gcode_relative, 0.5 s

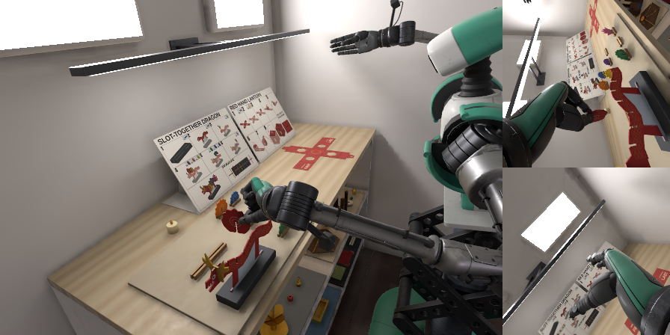R 469 -229 492, 82 56 -14, 56 -83 -2, 96, tips 15 -12 123, 21 106 124, 4 106 125, -13 107 122, -28 104 102. L 473 490 197, 77 9 -64, -23 96 -13, 0, tips 15 -37 125, 17 -51 125, 6 -44 65, -10 -42 58, -22 -42 52. Base. Camera 155 942 580, 49 -76 -43, -86 -50 -10

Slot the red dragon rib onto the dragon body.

T2 G91 G1 X-8.8 Y60.2 Z-10.4 A-0.2 B-0.7 C-11.7 S0.0
